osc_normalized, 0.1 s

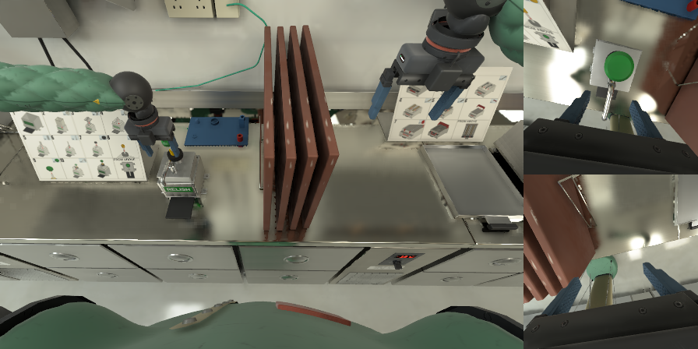R 508 -269 1345, 0 0 -100, 0 -100 0, 110. L 592 310 1112, 0 0 -100, 1 -100 0, 70. Base. Camera 135 2 1650, 58 1 -82, 2 -100 0

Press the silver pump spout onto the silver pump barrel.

[0.000, 0.000, 0.000, 0.000, 0.000, 0.000, -1.00, 0.001, 0.001, 0.107, 0.000, 0.000, 0.000, -0.29, 0.000, 0.000, 0.000]
